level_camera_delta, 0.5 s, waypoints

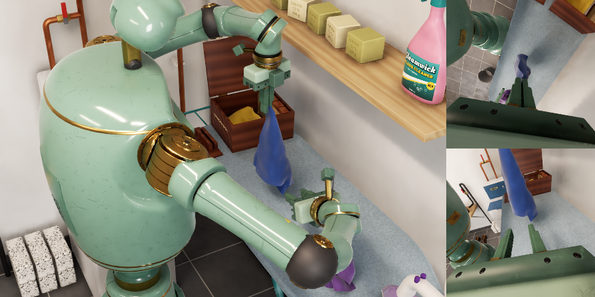R 170 998 1206, -37 37 85, 92 1 39, 32. L 98 831 1349, 1 100 -1, 79 0 61, 2. Base. Camera 2016, -1 58 82, 100 1 0

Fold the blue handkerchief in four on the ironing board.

R500500500 L500494499500509501498
